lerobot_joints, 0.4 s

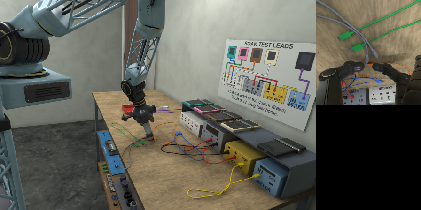R joints 64 59 41 137 45 -41 -140, 509 -214 27, 30 -16 -94, 61 79 6, 19, tips 0 -22 158, 30 125 157, 0 20 160, -30 125 157. Torso joints 620. Base. Camera -140 -821 489, 71 63 -32, 68 -73 7
{"j1.pos": 63.6, "j2.pos": 58.9, "j3.pos": 40.8, "j4.pos": 137.5, "j5.pos": 45.5, "j6.pos": -41.2, "j7.pos": -140.5, "grip.pos": 13, "thumb_x.pos": 0.0, "thumb_y.pos": -22.2, "thumb_z.pos": 157.9, "index_x.pos": 30.3, "index_y.pos": 124.7, "index_z.pos": 156.7, "middle_x.pos": 0.0, "middle_y.pos": 20.2, "middle_z.pos": 160.1, "ring_x.pos": -30.3, "ring_y.pos": 125.0, "ring_z.pos": 156.8, "t1.pos": 620.4, "forward.pos": 0.0, "left.pos": 0.0, "turn_left.pos": 0.0}

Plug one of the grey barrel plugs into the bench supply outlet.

{"j1.pos": 63.3, "j2.pos": 62.3, "j3.pos": 40.0, "j4.pos": 136.1, "j5.pos": 43.8, "j6.pos": -43.2, "j7.pos": -139.1, "grip.pos": 12, "thumb_x.pos": 0.0, "thumb_y.pos": -21.9, "thumb_z.pos": 157.4, "index_x.pos": 30.3, "index_y.pos": 124.8, "index_z.pos": 156.6, "middle_x.pos": 0.0, "middle_y.pos": 20.3, "middle_z.pos": 160.0, "ring_x.pos": -30.3, "ring_y.pos": 124.5, "ring_z.pos": 157.6, "t1.pos": 620.6, "forward.pos": 0.1, "left.pos": 0.0, "turn_left.pos": 0.0}
